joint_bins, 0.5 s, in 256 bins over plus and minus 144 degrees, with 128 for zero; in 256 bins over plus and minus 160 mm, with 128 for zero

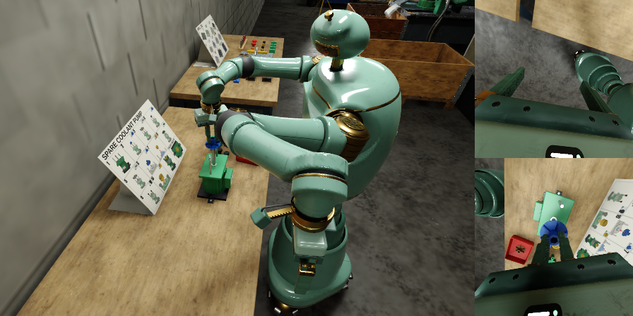R joints 99 1 -83 80 -131 120 101, 467 55 257, 0 0 -100, 90 44 0, 19. L joints 111 14 68 109 25 129 5, 205 580 360, 0 0 -100, 0 -100 0, 110. Torso joints 319. Base. Camera 299 899 853, 7 -78 -63, -99 -10 2

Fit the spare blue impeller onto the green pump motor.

126 128 127 128 127 126 129 0 128 128 128 128 128 128 128 255 128 128 128 128
